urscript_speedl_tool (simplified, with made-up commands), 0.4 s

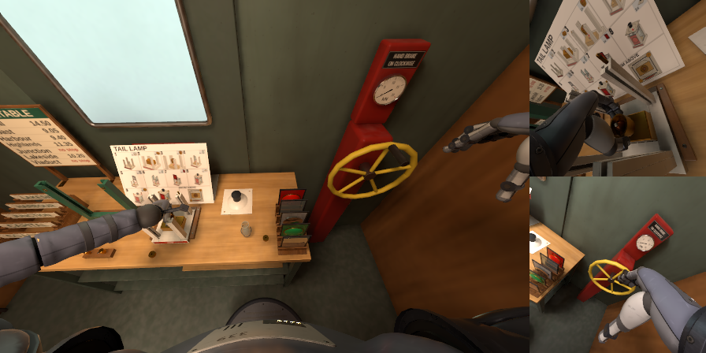R 387 237 221, 0 100 0, -5 0 100, 96, tips 15 -12 123, 21 106 124, 4 106 125, -13 107 122, -28 104 102. L -406 684 351, -13 99 -5, 36 0 -93, 41, tips 15 -16 124, 23 -72 126, 6 -72 125, -10 -40 64, -21 -39 57. Base. Camera 769, 0 76 65, 100 0 0

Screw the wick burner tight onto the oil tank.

right: speedl(in_tool([0.000, 0.000, 0.000, 0.00, 0.00, 0.00]), a=5)
right: rq_move(0)
right: set_thumb([0.000, 0.000, 0.000])
right: set_index([0.000, 0.000, 0.000])
right: set_middle([0.000, 0.000, 0.000])
right: set_ring([0.000, 0.000, 0.000])
right: set_little([0.000, 0.000, 0.000])
left: speedl(in_tool([0.000, -0.001, -0.001, 0.02, 0.00, 0.17]), a=5)
left: rq_move(194)
left: set_thumb([0.003, -0.023, -0.005])
left: set_index([0.000, 0.014, -0.002])
left: set_middle([0.000, 0.009, -0.003])
left: set_ring([0.000, -0.001, -0.007])
left: set_little([0.001, -0.001, -0.007])
set_base([0.000, 0.000, 0.000])
